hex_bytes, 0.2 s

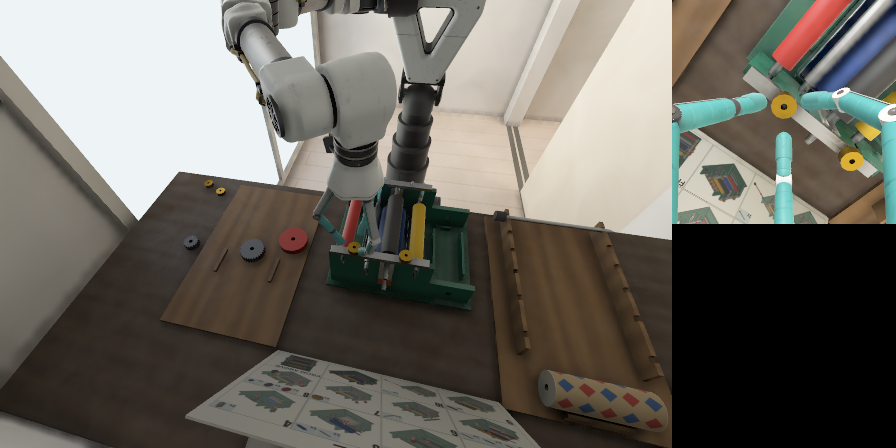R 18 473 345, 0 100 0, 100 0 -3, 35, tips 0 -24 199, 21 12 200, -21 12 199. Base. Camera 644, -3 77 63, 100 4 0

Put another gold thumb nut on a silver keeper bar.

7FA80B7C5800800800CC7800800800800800800800800800800800800
